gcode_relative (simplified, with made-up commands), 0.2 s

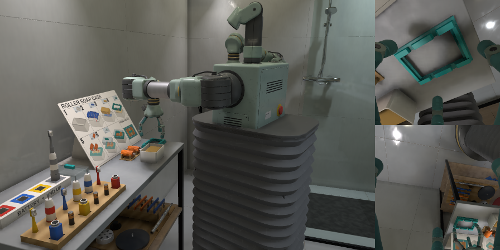R 289 -349 273, 0 0 -100, 0 100 0, 142, tips 0 -82 147, 71 41 147, -71 41 147. L 548 -24 63, 0 -1 -100, 32 -95 1, 113, tips 0 64 147, 56 -32 147, -56 -32 147. Base. Camera -430 970 475, 59 -77 -26, -79 -61 0

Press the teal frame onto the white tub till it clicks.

T2 G91 G1 X0.1 Y-0.3 Z-15.5
